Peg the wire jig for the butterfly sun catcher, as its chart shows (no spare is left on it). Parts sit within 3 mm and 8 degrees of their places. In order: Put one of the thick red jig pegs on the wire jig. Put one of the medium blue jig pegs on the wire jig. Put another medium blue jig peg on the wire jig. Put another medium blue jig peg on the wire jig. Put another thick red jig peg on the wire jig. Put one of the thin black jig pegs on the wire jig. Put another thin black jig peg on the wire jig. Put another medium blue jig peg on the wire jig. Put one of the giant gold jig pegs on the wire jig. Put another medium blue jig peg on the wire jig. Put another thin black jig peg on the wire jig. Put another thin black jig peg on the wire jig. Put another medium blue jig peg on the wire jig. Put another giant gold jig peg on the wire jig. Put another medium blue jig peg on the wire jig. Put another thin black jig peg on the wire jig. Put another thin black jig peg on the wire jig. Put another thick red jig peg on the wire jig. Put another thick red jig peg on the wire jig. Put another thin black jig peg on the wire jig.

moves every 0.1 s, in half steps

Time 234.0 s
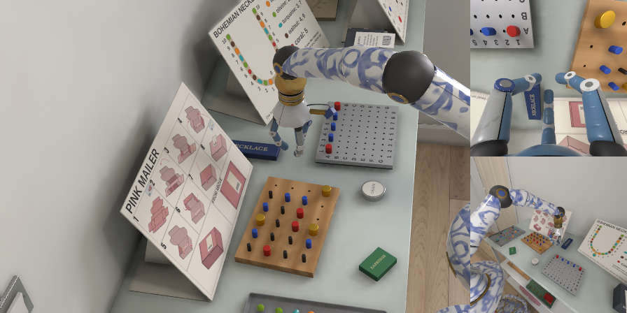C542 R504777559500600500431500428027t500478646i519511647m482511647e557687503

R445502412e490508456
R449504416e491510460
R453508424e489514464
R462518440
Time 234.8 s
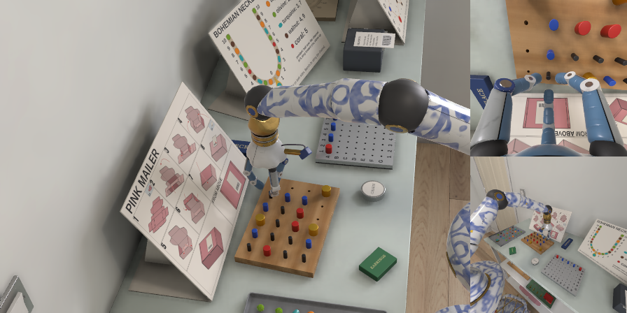C542 R489783535501600500431500428027t500478646i519511647m482511647e552693492

R501502501
hold
hold
hold
R500514500t500505500i496498500m504497500
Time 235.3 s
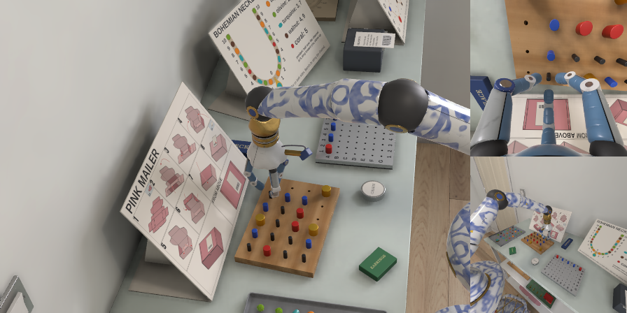C542 R489784535500600500431500428027t500478646i519511647m482511647e553693492

R500526500
R500524500i495498500m505497500
R501514499t500505500i495497500m505497500
R501506499i495497500m505497500
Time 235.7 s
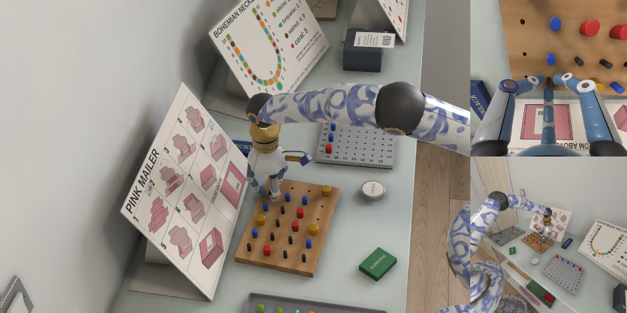C542 R489788535500600500431500428016t500484646i514508647m486508647e551695492

R500502500t500504500i495497500m505497500
Rt500505500i495497500m505497500
Ri495497499m505497499
Rt500501500i498499499m502499499
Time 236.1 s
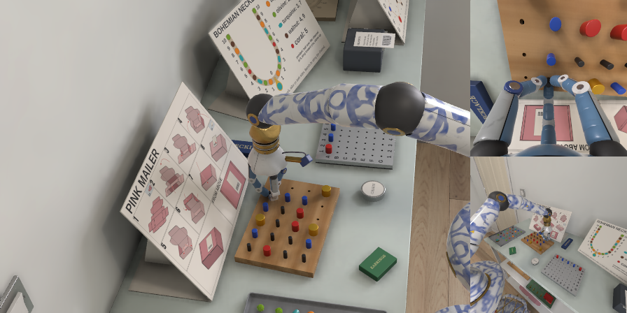C542 R489788535500600500431500428006t500489647i510506647m491505648e551695492

R500498500t500504498i493496496m507496496
R500488500t500508495i489493492m512493492
R501474501t500511494i486492491m515492491
R504458502t500510494m514492491
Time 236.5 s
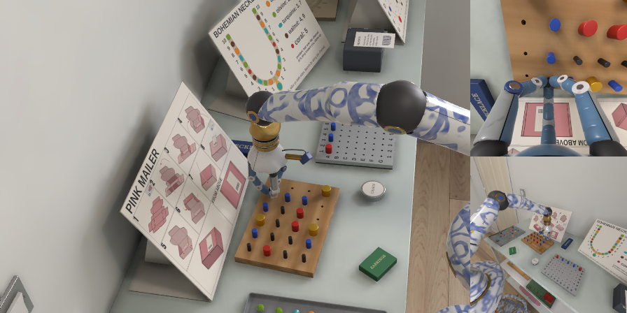C542 R489786535500600500431500428004t500489646i508505646m492504647e552693492

R505446506
R525450525e518474505
R545462551e522470513
R563478567e521470524
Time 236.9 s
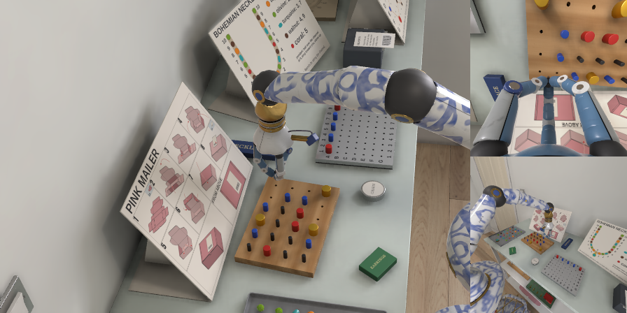C542 R494776541500600500431500428004t500489646i508505646m492504646e556687493

R571492576e521474532
R573498579e521478535
R573500579e518484538
R573500579e516488539
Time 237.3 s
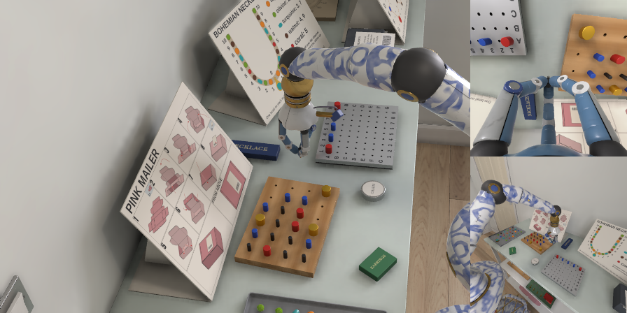C542 R510775558500600500431500428004t500489646i508505646m492504646e561682501

R572500580e516490542
R573500579e515492543
R572502578e515496543
R567506572
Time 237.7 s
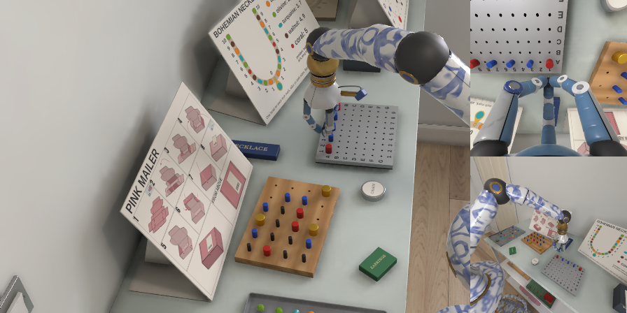C542 R526775575500600500431499428004t500489646i508505646m492504646e565680511

R559514563
R544526546
R527538530
R513538515
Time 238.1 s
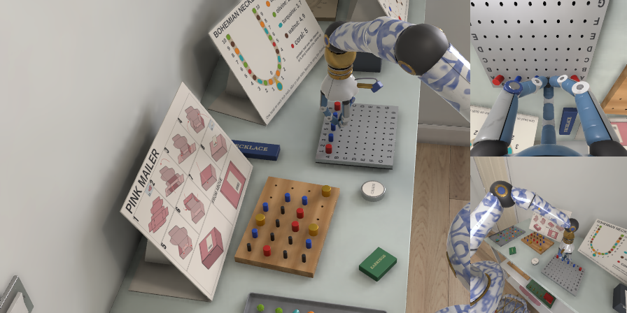C542 R536781586500600500431499428004t500489646i508505646m492504646e566682519

R504530504
R500520500
R499514499
hold
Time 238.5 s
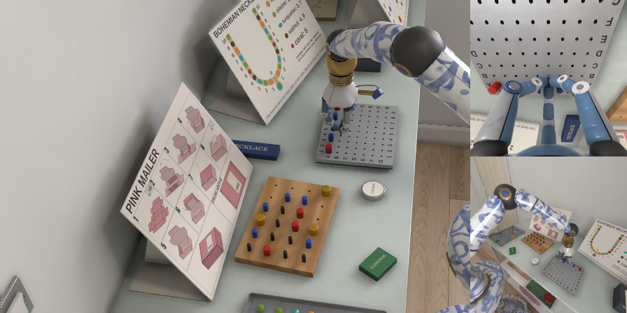C542 R536786587500600500431500428004t500489646i508505646m492504646e565684520

hold
hold
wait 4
R499500501
hold
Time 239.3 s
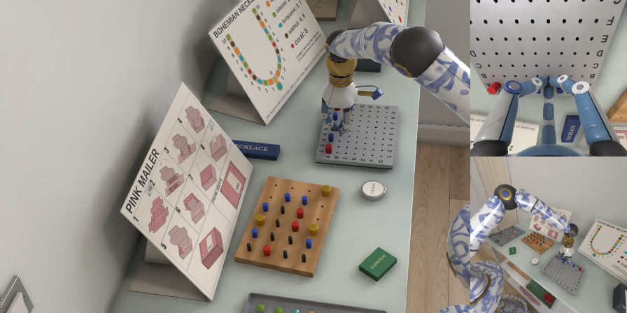C542 R536786587500600500431500428004t500489646i508505646m492504646e564684520

R497502500m513491492
R497506500
R499508501
R500510500
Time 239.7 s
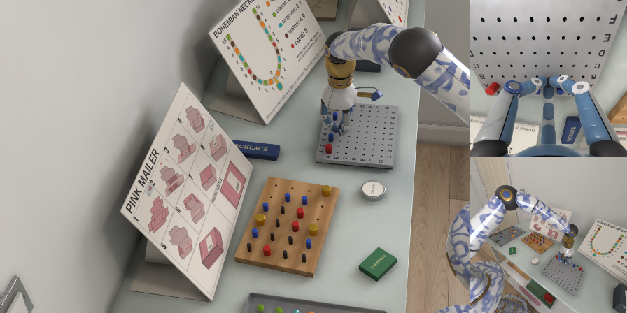C542 R536787587500600500431500428004t500489646i508505646m492504647e564685521

R500510500
R500510500
R500508500
hold
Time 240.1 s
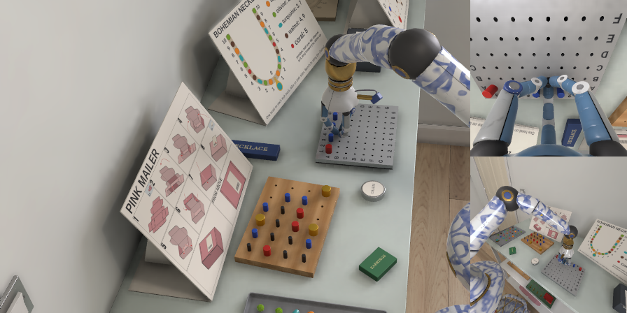C542 R536789587500600500431500428004t500489646i508505646m492504647e564686521

hold
Rt500505498i494496497m506496496
R500500500t500501500i499500500m501500500
Rt500499500i501501500m499500500
Rt500498500i501501500m499501500
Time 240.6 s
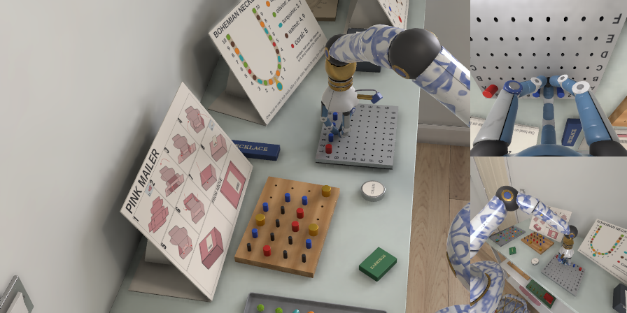C542 R536789587500600500431500428006t500488647i510505647m491505647e564686521

Rt500498499i502501499m498501499
R500498500t500497499m498501499
R500490500t500492500i508505500m491505500
R500482500e498498491
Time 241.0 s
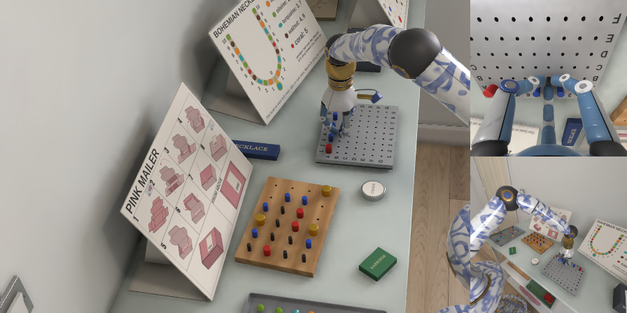C542 R536788587500600500431500428013t500484646i512507646m488506646e564685521

R499468499e501492489
R496458493m497502500
R484456474500498500500
R469464450
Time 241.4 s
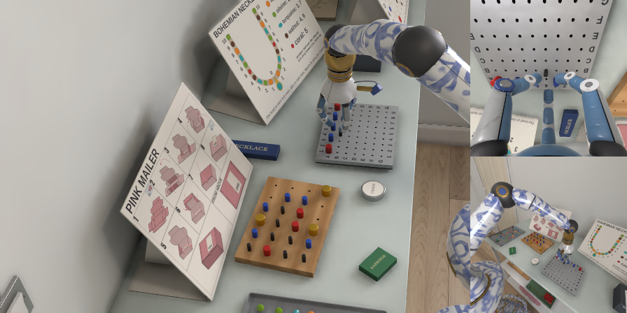C542 R534780584500600500431500427026t500479646i518511647m482510646e565682517

R456478430499496499500
R451492421499492499500
R447498416500490500500
R448500415500492500500
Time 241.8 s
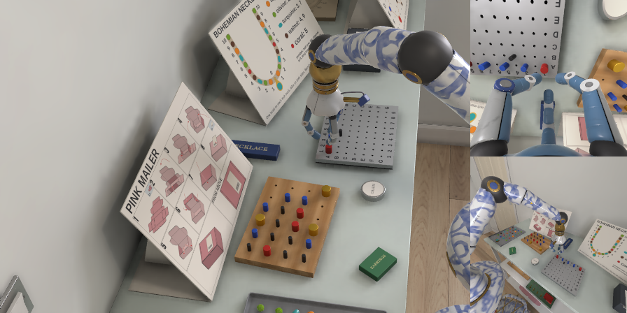C542 R524777568500600500435500424027t500479646i518511647m482510646e565679506

R447500416500492500500e493500450
R447498416499490501500e490504453
R447500416499490501500
R447500416499492501500
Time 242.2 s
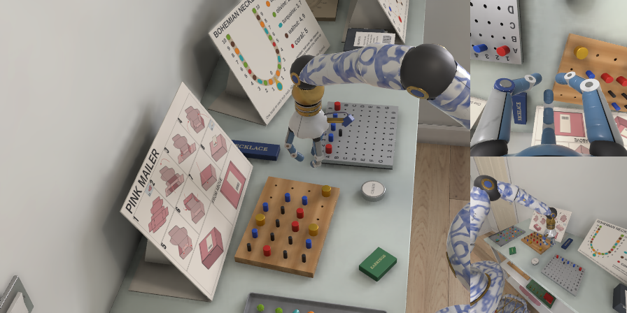C542 R512777549500600500440500420027t500479646i518511647m482510646e564679496

R447500416500492500500
R449500419500494500500
R452504422497496500500
R457510428
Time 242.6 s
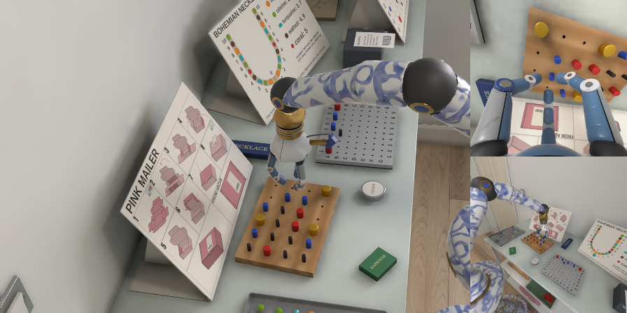C542 R501777531500600500444500417027t500479646i518511647m482510646e562681488

R463518444
R475524460
R488524481e489516485
R496518496501500501500
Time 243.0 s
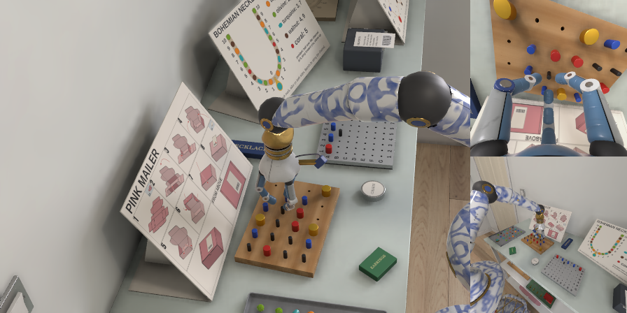C542 R496782522501600499444500417027t500479646i518511647m482510646e559685484

R499510499
hold
hold
hold
hold
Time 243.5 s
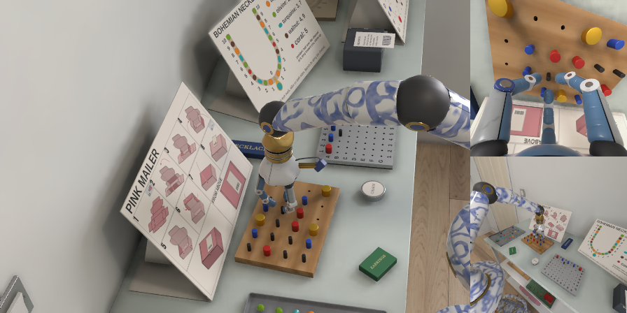C542 R496783521500600500444500417027t500479646i518511647m482510646e559685483

R501514501t500504500i496497500m504498500
R501528501
R500524500t500504500i496497500m504498500
R501514499t500504500i495498500m504498500
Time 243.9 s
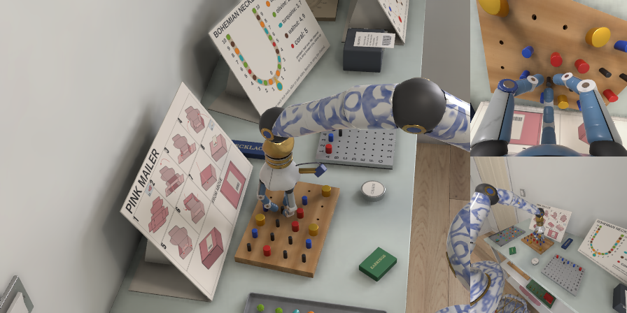C542 R496788521500600500444500417018t500483646i515508647m485508647e557687483

Rt500504500i495498500m504498500
Rt500504500i495498500m504498500
Rt500504500i495497500m504497500
Rt500504500i495497500m504497500
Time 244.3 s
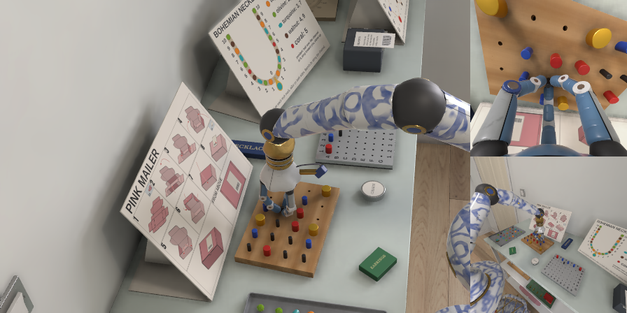C542 R496788521500600500444500417008t500488646i509506647m489506647e557687483

Rt500504500i495497500m505497500
R499498501t500501499i497498498m503498498
R500488500t500505497i492495495m508496495
R500476500t500509495i487492491m513493491
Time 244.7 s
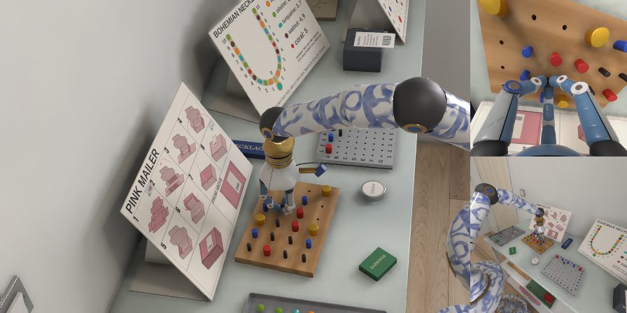C542 R496787521500600500444500417005t500488646i508505647m491505647e558686483

R501460501t500511494i486492490m514493491
R504450507i487493491m513493492
R517450528t500510495
R531460553499502499500
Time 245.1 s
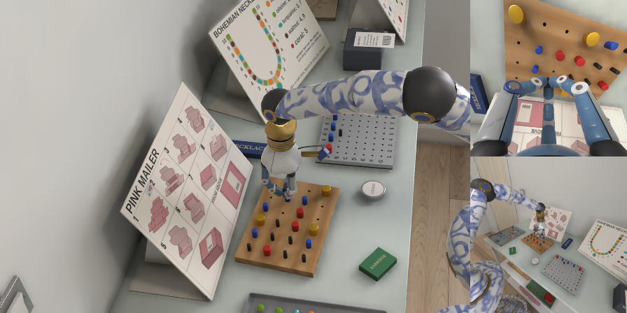C542 R498776526500600500444500417004t500489646i507504646m491505646e561682485

R544478573499504499500
R549492585500506500500e508488533
R550498586500506500500e504494534
R550500586500506500500
